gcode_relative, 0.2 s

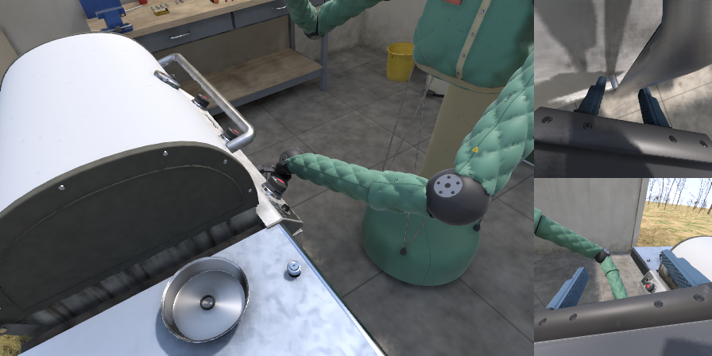R 495 -252 1246, 27 96 -7, 92 -23 32, 110. L 737 -196 612, 52 -30 -80, -50 -87 0, 49. Camera 1036 540 1456, -30 -66 -69, -87 49 -9

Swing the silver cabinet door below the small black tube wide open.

T1 G91 G1 X-0.5 Y0.0 Z0.1
T2 G91 G1 X3.4 Y-2.4 Z-1.8
